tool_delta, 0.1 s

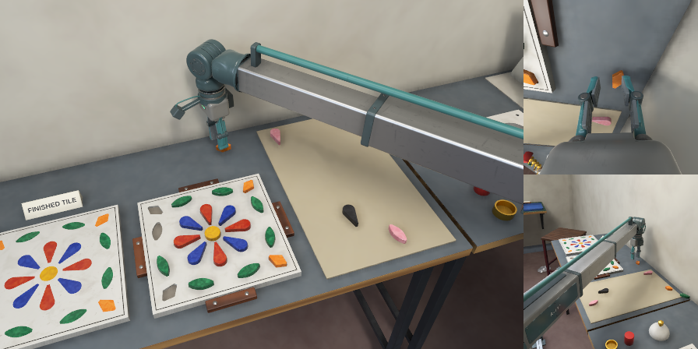R -139 726 875, 0 100 0, -51 0 86, 36. Base. Camera 780, -3 70 71, 100 4 0

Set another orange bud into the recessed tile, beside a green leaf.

R482514505500500500500 B500500500
